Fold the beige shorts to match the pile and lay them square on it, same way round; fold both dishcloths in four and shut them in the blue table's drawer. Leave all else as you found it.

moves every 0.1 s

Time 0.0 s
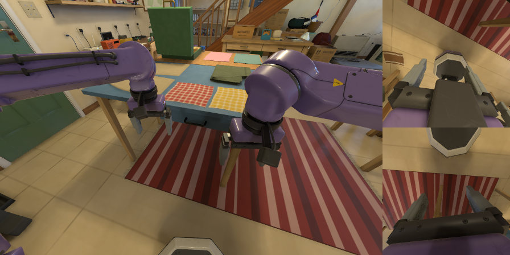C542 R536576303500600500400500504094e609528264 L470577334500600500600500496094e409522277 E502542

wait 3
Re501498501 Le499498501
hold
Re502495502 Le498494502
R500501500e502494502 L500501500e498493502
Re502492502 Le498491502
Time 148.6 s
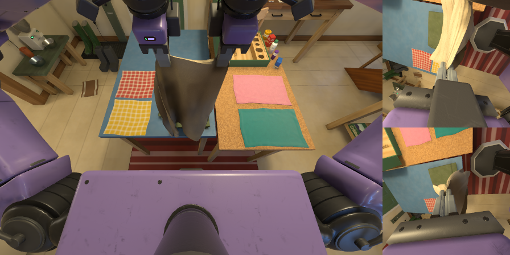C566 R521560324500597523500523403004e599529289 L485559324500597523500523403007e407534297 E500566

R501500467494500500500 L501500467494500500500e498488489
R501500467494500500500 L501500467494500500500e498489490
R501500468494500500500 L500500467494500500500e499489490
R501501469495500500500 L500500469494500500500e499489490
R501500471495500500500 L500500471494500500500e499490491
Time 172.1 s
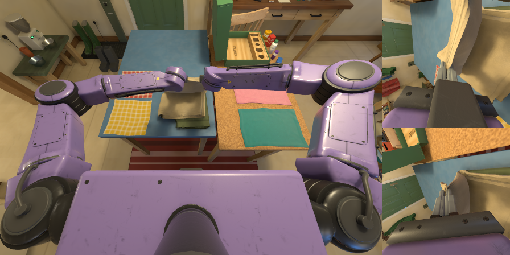C566 R523631381500570572500572430004e595565309 L487631381500569572500572431007e410580310 E500566

R501521483504500500500e509522497 L500521483504500500500
R501520483504500500500e509523497 L501520482504500500500
R501519482504500500500e508524496 L500520483504499500500e498507498
R501519483504500500500e508524495 L500519483504499500500e498509497
R501519483504500500500e507525494 L500519483504500500500e497510496
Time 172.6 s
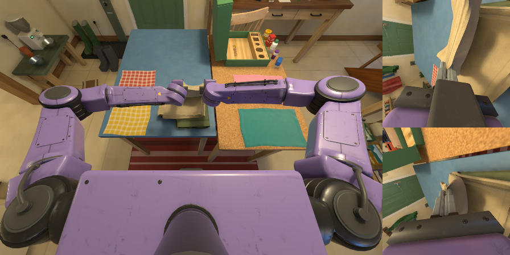C566 R523639374499565576500576435004e598575307 L487639374500565576500576435007e409584309 E500566

R500520483504500500500e506525494 L500519482504500500500e499512496
R500520483505500500500e506525493 L500519483504500500500e498512496
R500519483505500500500e505525492 L500519483505500500500
R501520483505500500500e505526491 L500520483505500500500
R501519483505501500500e505526490 L500520483505500500500
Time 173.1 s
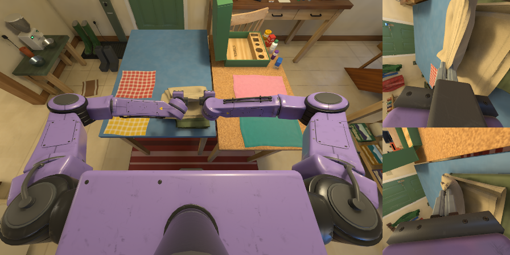C566 R523647367499560580500580440004e601588304 L487647367500560580500580440007e408591307 E500566

R501519484505500500500e504526489 L500520484505500500500
R501518485505500500500e502525489 L500518486505500501500
R501516488505500500500e503520490 L500516488504500500500
R501514489504500500500e502517491 L500514489504500500500
R500511492503500500500e502514492 L500510492503500500500
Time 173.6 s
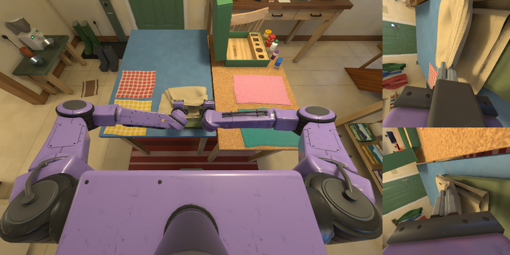C566 R523654361499555584500584445004e602598299 L487654361501554584500584446007e408596306 E500566

R500508494502501500500e501511494 L500508493
R500505496 L500505497
R501503498
hold
hold
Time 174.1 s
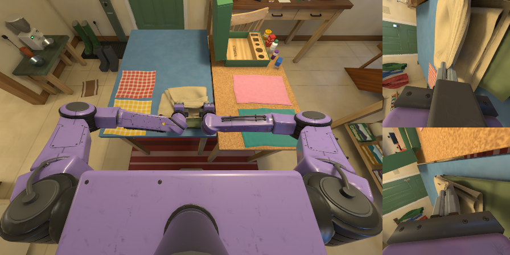C566 R523656359500553585500585447004e602602298 L487656359500553585500585447007e409597305 E500566

R500501500
L500501499501499500500
R500502499501500499500 L500501498
R500502497 L500501496
R500503494 L500502494
R500503492 L500503492501500500500
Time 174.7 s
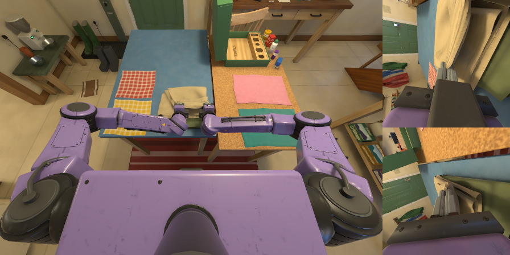C566 R523656358500553585500585447004e602602298 L487656358500553585500585447007e409598305 E500566

R500504489501500500500 L500504490
R501504488502500500500 L500504488502500500500
R501504487 L500504487
R501504487502500500500 L501504486502500500500
R500504488 L501504487
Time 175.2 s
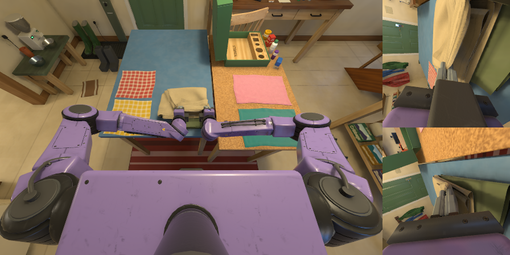C566 R523657353500551586500586449004e602603297 L487657353500551586500586449007e409600304 E500566

R500504489 L500505489
R500503492501500500500 L500504492501499500500
R501503494 L500503494
hold
hold
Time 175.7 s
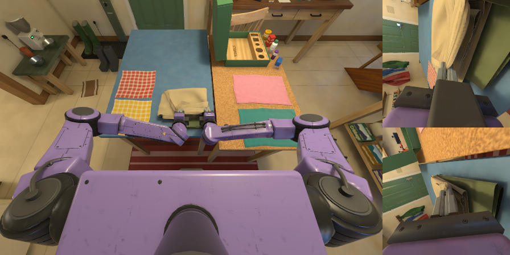C566 R524658350500550587500587450004e602604296 L487658350499550587501587450007e409602303 E500566

R500501499
hold
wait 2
R500501500500500500507 L500501500500501501505
R500501500500500500513 L500501500500501501510
R500501499 L499501499
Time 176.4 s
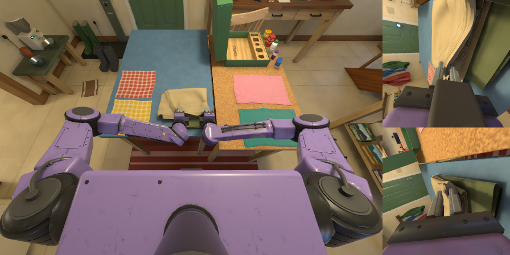C566 R524658350500550587500587450017e602604296 L487658350500550587499587450017e409602303 E500566

R499501499500500500506 L500501499500500500506
R499501498 L500501498499500500500
R499501498499500500505 L500500498499500500506
R500501497 L500500497498500500500
R500500496498500500500 L500500496498500500500
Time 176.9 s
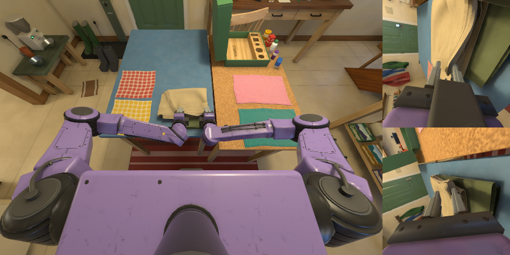C566 R523658349500551586500586449028e602604296 L487658349500551586499586449029e409602303 E500566

R500500493497500500500 L500500493497500500500
R501499490495500500500 L500499490496500500500
R501498487494500500500 L500498487494500500500
R501497484493500500500 L501497485493500500500
R500497485492500500500 L500497485492500500500e494499497
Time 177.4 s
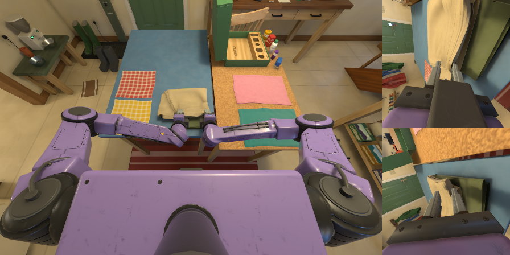C566 R524657344499557582500582443028e604602296 L487657344500558582499582442029e408601303 E500566

R500497486491500499500 L500497486491500500500
R500496490490501499500 L500497489490500500500
R500495492489501500500 L500496492489500500500
R500494494488500500500 L501494494488500500500
R501493494487500500500 L500493495488500500500
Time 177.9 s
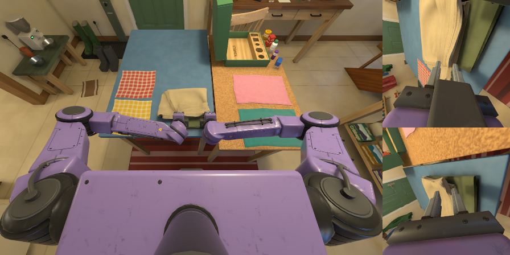C566 R524655340500569572500572431028e605600296 L487655340500569572499572431029e406600303 E500566

R500491496487500500500 L501491495487500500500
R500490496486500500500 L500490495485500500500
R500489496484500500500 L500489497484499500500e497488503
R500488497483500500500 L500488498483499500500
R500487498482500500500 L500487499482499500500
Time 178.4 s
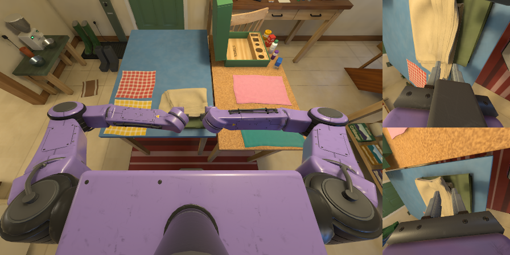C566 R524650338500584555500555416028e606596297 L487650338499584555500555416029e405595304 E500566

R500488499483500500500 L500487499483500500500
R500491499488500500500 L500491499487500499500
R500496500493500500500
hold
L500500500500500500500
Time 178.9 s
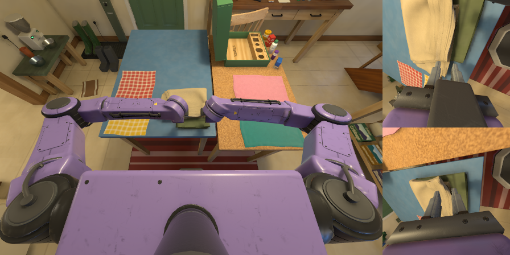C566 R524647338500591542500542409028e606593299 L487647338500591542500542409029e404591305 E500566

hold
R499501502500500500496 L500501502500500500495
R496501511497500500500 L503502512497500500500
R493502522494500500495 L504502523494500500495e510498506
R492503530492500500500 L504503531492500500500e512499507
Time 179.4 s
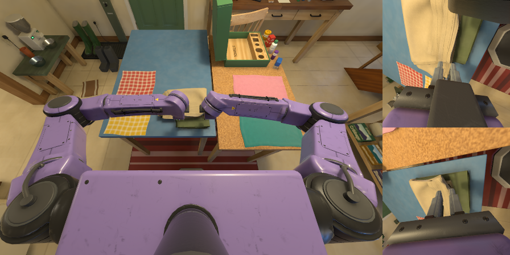C566 R522647343500592539500539408019e604593300 L488647343500592539500539408018e406591306 E500566

R495504533491500500495 L501504533491500500496e510499506
R497504532491500500500 L499505532491500500500e510498506
R498504530491500500496 L498504530491500500495e511498506
R499505528492500500500 L499505528492500499500
R499506527492500500500 L499506527492500499500
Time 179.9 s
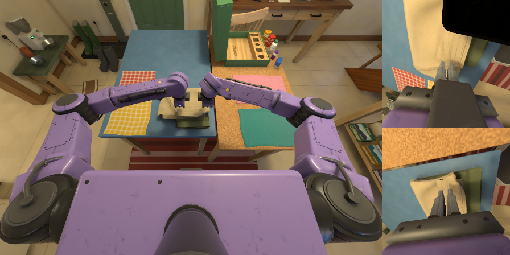C566 R521648355500597526500526403010e597593305 L488648356500597526500526403009e411591309 E500566

R499507526492500500500 L499507526492500499500
R499507525492500500490 L499507525492500500491
R499508523492500500500 L499508524492500500500
R499508522492500500500 L499509523492500500500e519502506
R499510522492500500500 L499510522492500500500e521503506
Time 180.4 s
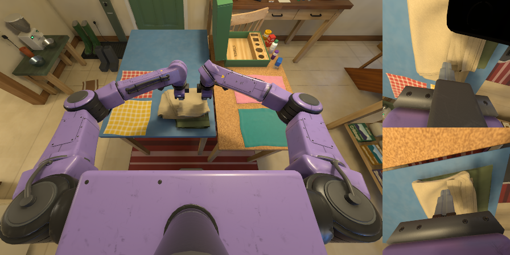C566 R521651366500599513501513401000e589592309 L488651366500599513500513401000e418591311 E500566

R500512523492500500500 L499512522492500500500e522504505
R500514521493500500500 L499513521493500500500
R500514519493501500500 L500514519493500500500
R500514514494500500500 L500514514494500500500
R500514510495500500500 L500514510495500500500
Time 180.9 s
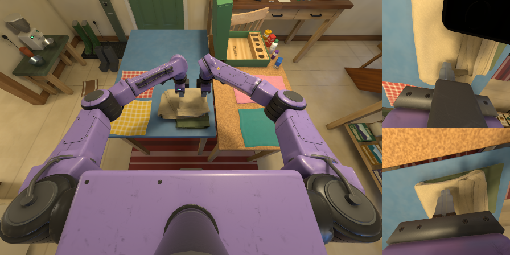C566 R521657374500600502500502400000e578593312 L488656374499600502500502400000e429593313 E500566

R500515505496500500500 L499515505496500500500
R500516502496500500500 L500516502496500500500
R500516499497500500500 L500517499
R500516499497500500500 L500516499497500500500
R500514498498500500500 L500514499
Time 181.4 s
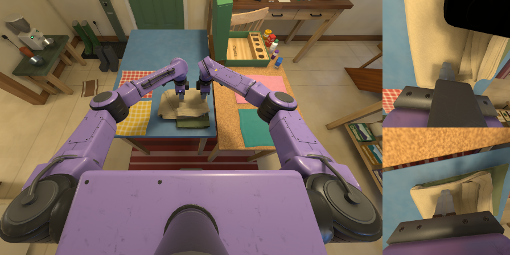C566 R521663374500600496500496400000e573595312 L488663375500600496500496400000e434595313 E500566

R500511498498500500500 L500510498498500500500
R500507497 L500507497
R499503497499500500500 L500504496499500500500
R499501495499500500500 L500502495499500500500
R500501493 L500501493e496502500
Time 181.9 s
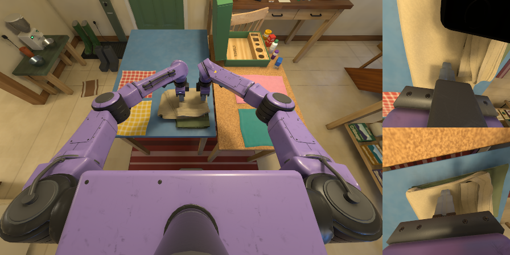C566 R521665373500600494500494400000e572596312 L488665373499600495500495400000e435595313 E500566

R501501491499500500500 L500501491498500500500
R501502489498500500500 L500501489
R501501488 L501501488
R500501486 L501501487
R500501485 L500501485499500500500
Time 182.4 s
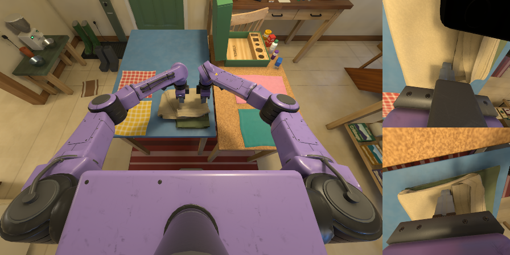C566 R521665368500600493500493400000e576596311 L488665368499600493500493400000e431597312 E500566

R500501483499500500500 L500501484
R500501482 L500501482
R501501481 L501501480499500500500e486502497
R501501479 L501501479e485502496
R501501478 L501501478e485502496
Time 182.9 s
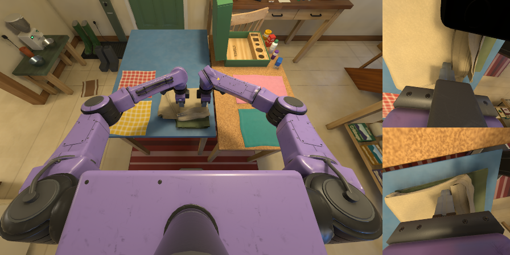C566 R521665360500600492500492400000e582597309 L488665360499600492500492400000e425597311 E500566

R500501476499500500500 L500501477e485500496
R500501477 L501501477499500500500
R501500483 L500501483
hold
hold
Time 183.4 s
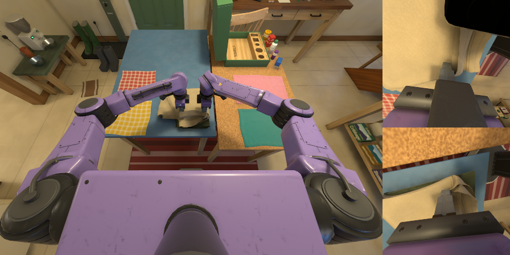C566 R521665353500600492500492400000e587598308 L488665353499600492500492400000e421598310 E500566

hold
hold
hold
R499501495501500500500 L501500495501500499500
R499502490503501500500e508504495 L502500490502500499500
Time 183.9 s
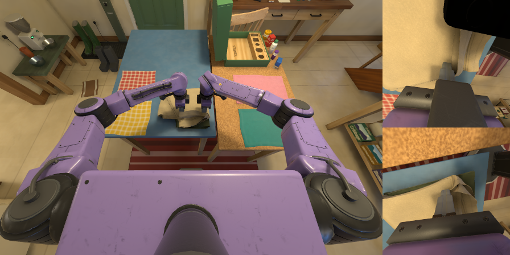C566 R521665352500600492500492400000e587598307 L488665352500600492500492400000e420598310 E500566

R499502486 L501501485503500499500
R500502484504500501500 L501502484504500500500
R501501485 L500502484
R500502485504499500500 L501502485503500500500
R500502485503500500500 L500501485503500500500e490501496
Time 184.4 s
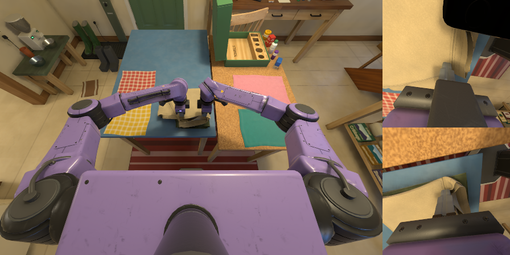C566 R521665346500600498500498400000e592600304 L488665346500600497500497400000e416598308 E500566

R500502484503500500500 L500502484503500500500
R501502484503500500500 L500502484503500500500
R501501484 L500502484503500500500
R501502484502500500500 L501502484503500500500
R500502484502500500500 L500502484
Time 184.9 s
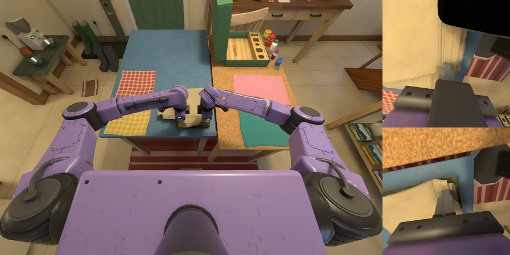C566 R521665339500600501500501400000e596601302 L488665339500600502500502400000e412599306 E500566

R500503483503500500500 L501502483502500500500
R500503483 L501503483502500500500e494501497
R500503483502500500500 L501503483502500500500e494502496
R500503484502500500500 L500503483502500500500
R500503484502500500500 L500502484502500500500
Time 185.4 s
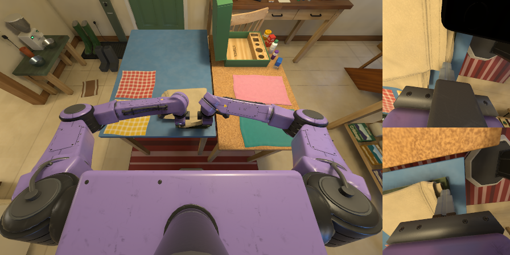C566 R521666333500600505500505400000e599602300 L489666332501600505500505400000e409599305 E500566

R501503484502500500500 L500503484502500500500
R501502484502500500500 L501503484502500500500
R501501484503500500500 L501502484503500500500
R500499485503500500500 L500500485
R500497486503500500500 L500497486503500500500e495499498
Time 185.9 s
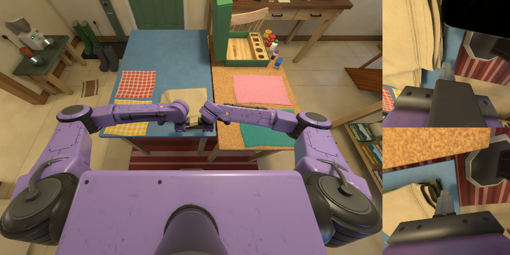C566 R521666325500600509500509400000e601603297 L489666325501600509500509400000e407599304 E500566

R500493487503500500500 L500492487503500501500e497497500
R500489487 L501488487503500501500
R501484487503500500500 L500484488503500501500
R501483488 L500484489503500500500
R500487492502500500500 L500488492
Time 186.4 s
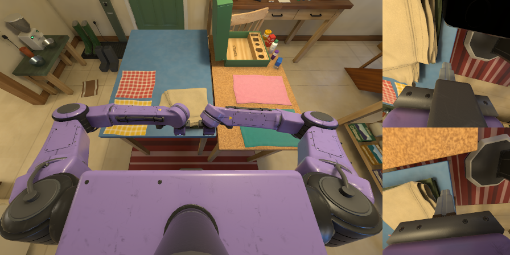C566 R522660320499599513500513401000e604601297 L489660320500599514500514401000e406597304 E500566

hold
hold
hold
hold
hold
R505499501500500500510 L494498501499500500510
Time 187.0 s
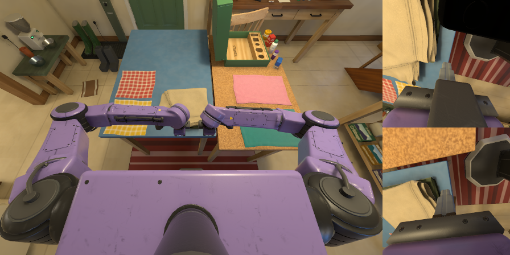C566 R521659319500599514500514401000e604600297 L489659319500599514500514401000e406596304 E500566

R511496502499500500511 L486495503499500500511
R519491505498500500500 L476491505498500500500e478491489
R525488506497500499510 L469489506497500500510e472489485
R530485507496500499500 L462486506496500500500e468486481
R534484508496500499510 L457484508496500500510e466482478
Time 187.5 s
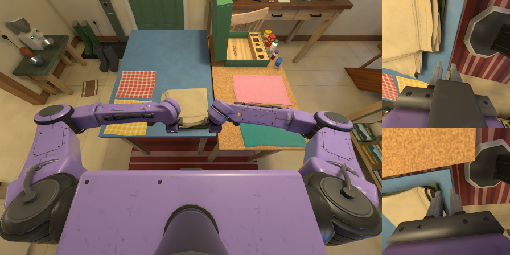C566 R529655321500599511500511401021e610596294 L479655321500599511500511401021e397593299 E500566

R536482509496500500500 L455483508495500500500e465481475
R537482509496500500509 L454483509495500500509e468480474
R537482508495500500500 L454483508495500501500e470482473
R537483508495500500508 L454483508496500501508
R535484508496500499500 L456484508496500501500
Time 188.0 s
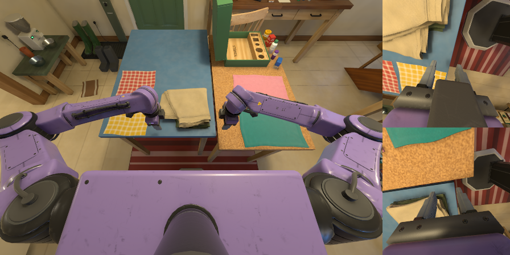C566 R545647325500600505500505400048e620589285 L460647325500600504500504400048e383586288 E500566

R531485508496500499504 L460485508496500500504
R525488506 L468488506496500500500
R519491505497501500500 L476491505
R512496503 L486496503
hold
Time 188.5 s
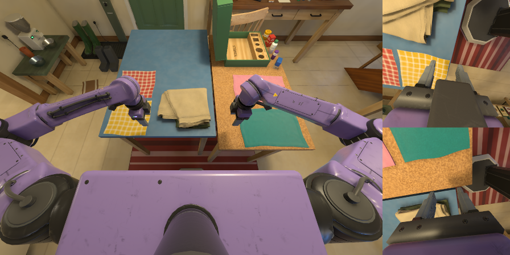C566 R555642327500600500500500400052e625584280 L447642327501600500500500400052e377581280 E500566

R502501500
R500501500
hold
R499501500 L501501500
R494501502 L506501502
R487501505 L513501504
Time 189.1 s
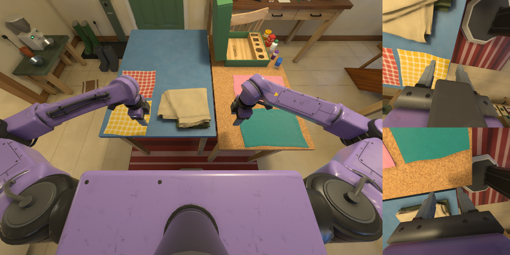C566 R555641327500600500499500400052e625584280 L446641328500600500500500400052e377581281 E500566

R478501508 L522501508
R470502511500499500497 L530502512500500500497e519506527
R463502514 L537502515e526507533
R458502516 L542502516e530507535
R456501516 L544501516e533503535
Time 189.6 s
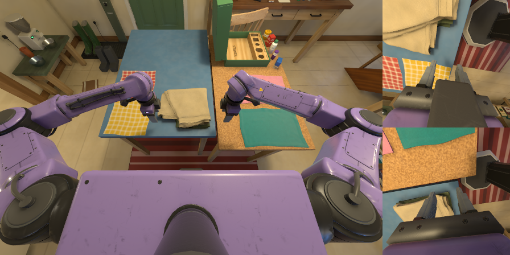C566 R543642332500600500500500400049e616586291 L459642332500600500500500400049e386584292 E500566

R456501516 L544501516e534501533
R458501515 L541501515e533500529
R462501513 L538501514500500500497e531499525
R469501511501500500497 L531501511500500500497e526500519
R477501508 L523501509
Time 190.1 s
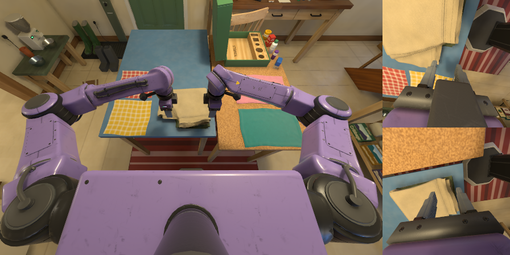C566 R527642338501600500500500400048e602588303 L475642338500600499500499400046e400585304 E500566

R486501505 L514501505
hold
hold
hold
hold
hold
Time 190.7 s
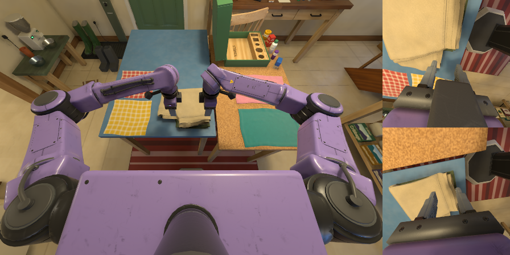C566 R522642340501600500500500400046e598589305 L480642340500600499500499400046e403585306 E500566

B499500503
B497500511
B494500523
L499501499 B490500535
R498500499 L498501499 B486499547
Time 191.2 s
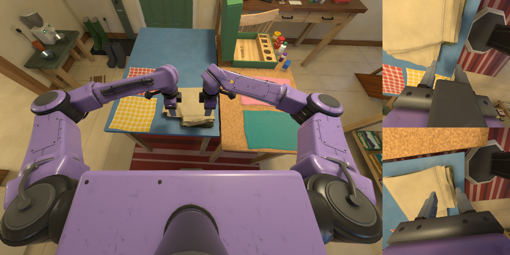C566 R522642340500600500500500400046e599589304 L480642340500600499500499400046e404585308 E500566

B483499557
B481499566
R499501499 L499501499 B479499572
B477498578
L499501499500499500500 B476498582
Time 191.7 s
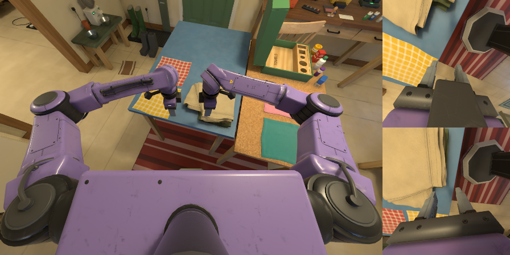C566 R522642340500600500500500400046e600589303 L479642340500600499500499400046e405585310 E500566

B476498583
B476498583
R500501500 B476498581
B477498577
B479498571
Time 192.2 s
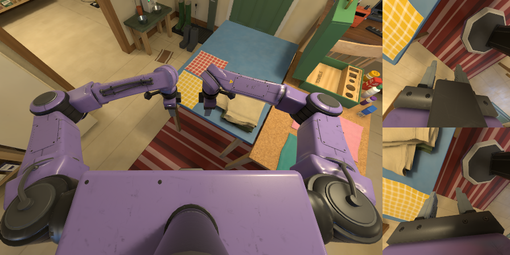C566 R522642340501600500500500400046e600589304 L479642340500600499501499400046e405585310 E500566

B482499564
R501501500 B484499554
L502501501 B487499544
B490499534
R502501500 B494499521
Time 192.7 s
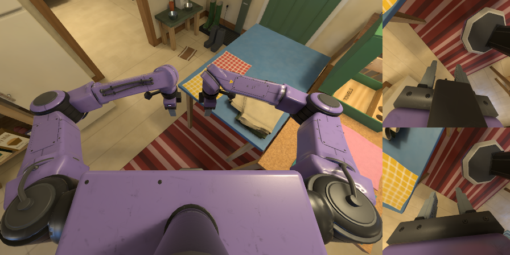C566 R522641340501600500500500400046e599589305 L480642340500600500501500400046e404585307 E500566

L501502501500501500500 B497500510
R502502501 L502502501 B500500508
B503500516
B505500528
R498501500 L498501500 B507500540
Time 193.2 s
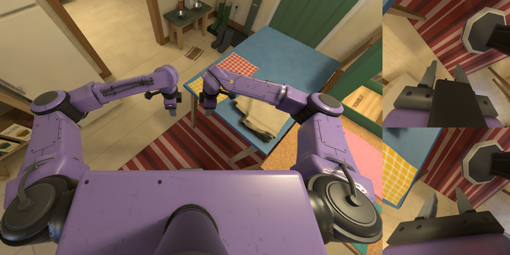C566 R522642340500600500500500400046e599589303 L480642340500600500500500400046e404585307 E500566

B509500551
R498501500 L498501500 B511500561
B512500569
L499501500500499500500 B513501576
R499501500 B513501581
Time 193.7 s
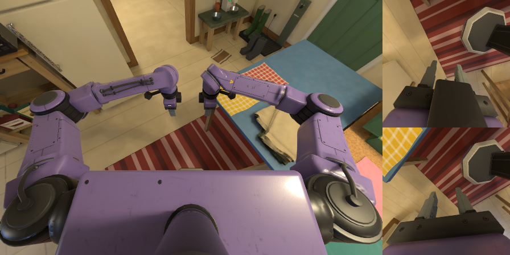C566 R522642340500600500500500400046e600589301 L479642340500600499500499400046e405585308 E500566

B514501584
B514501585
B515501586
R500501500 B514501584
B514501580
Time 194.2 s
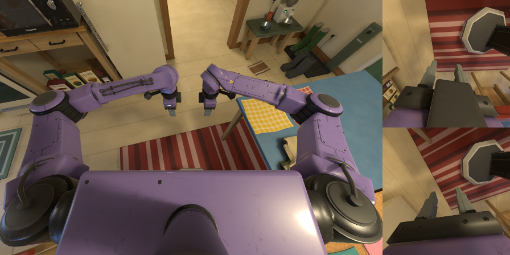C566 R522642340501600500500500400046e600589302 L479642340500600499501499400046e405585308 E500566

B513501574
B512501567
B510500558
B508500547
L501501500 B506500536
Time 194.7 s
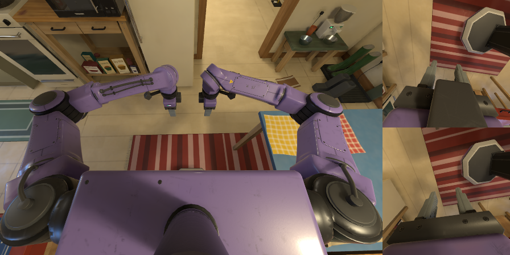C566 R522642340501600500500500400046e599589303 L480642340500600499501499400046e404585307 E500566

R502501499 B504500525
B502500512
L502501500500501500500 B504500503
B510500499
B520500499
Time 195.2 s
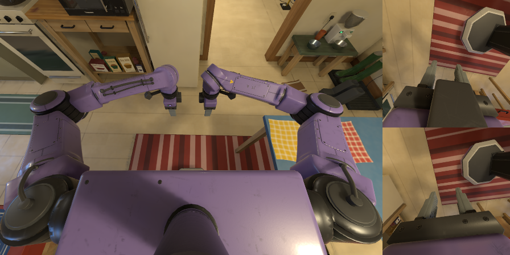C566 R522641340500600501500501400046e598589306 L480641340500600500500500400046e403585306 E500566

B529500500
B539500501
B547500502
B554500501
B560500501
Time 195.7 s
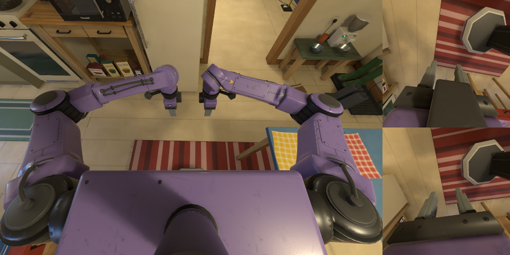C566 R522642340501600501500501400046e598589303 L480642340500600500500500400046e403585303 E500566

B566500501
B570500501
B573500500
B575500500
B575500500
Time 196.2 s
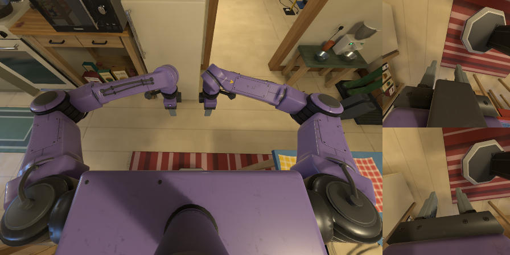C566 R522642340501600500500500400046e598589301 L480642340500600499500499400046e403585302 E500566

B573500500
B571500500
B567500500
B562500500
B556500500
